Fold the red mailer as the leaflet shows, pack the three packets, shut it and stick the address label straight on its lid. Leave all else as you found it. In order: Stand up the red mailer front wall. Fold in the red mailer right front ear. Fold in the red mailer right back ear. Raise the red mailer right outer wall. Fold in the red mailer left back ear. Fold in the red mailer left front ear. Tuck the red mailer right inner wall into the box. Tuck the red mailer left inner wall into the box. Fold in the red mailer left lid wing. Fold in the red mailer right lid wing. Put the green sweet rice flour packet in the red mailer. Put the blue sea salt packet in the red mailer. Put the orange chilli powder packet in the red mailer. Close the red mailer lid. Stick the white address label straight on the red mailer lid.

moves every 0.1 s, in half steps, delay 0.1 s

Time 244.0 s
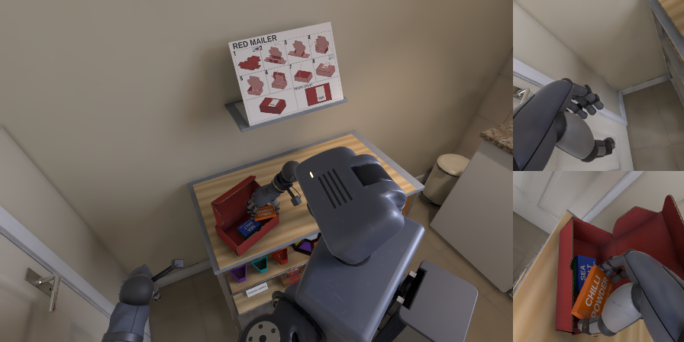C545 R493711405498599512403500478080t516503624i520599626m504597625r488594622l472603603e580707417 L410698329500600500563500422046t515483624i521422625m504423625r487422622l473420609e428653229

R443544487
R468558494
R489556499500500503500t499513500i501495501r500498500
R499544501
R501524501
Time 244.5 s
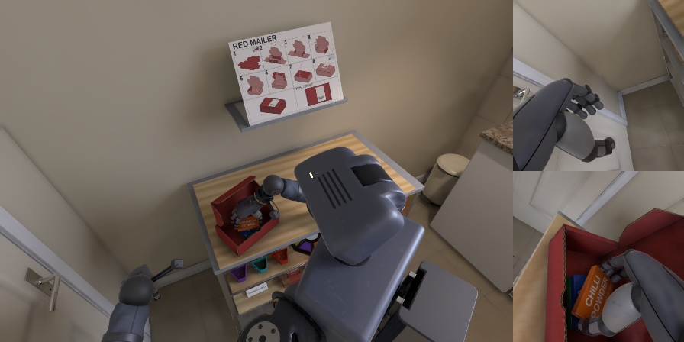C545 R477721401499599512402501482080t516503624i520599626m504597625r488594622l472603603e570712412 L410698329500600500563500422046t515483624i521422625m504423625r487422622l473420609e428653229

hold
hold
hold
Rt499510500i500497501m500494500
Rt500504500i500499500m500498500r500499500
Rt500499500i500501500m500501500r500501500
